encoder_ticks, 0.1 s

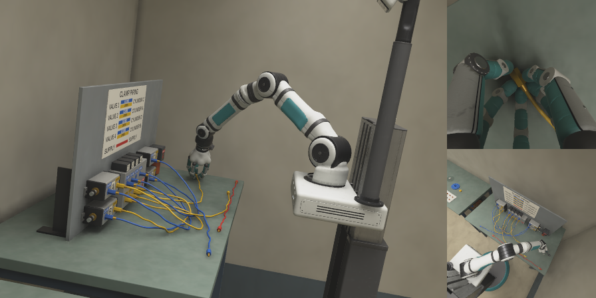R joints 38 51 81 -23 32 -127, 580 -472 22, 10 -35 -93, -27 89 -36, 23, tips 0 -31 147, 14 -4 148, 9 11 147, -9 11 147, -14 -4 148. Torso joints 702. Base. Camera 285 1620 565, 9 -98 -19, -98 -12 15
2480,2629,2972,1785,2414,608,23,0,-31,147,14,-4,148,9,11,147,-9,11,147,-14,-4,148,702,0,0,2048

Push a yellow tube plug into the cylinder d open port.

2458,2604,3045,1553,2341,844,19,0,-26,147,14,-5,146,8,10,147,-7,10,146,-13,-4,146,702,0,0,2048
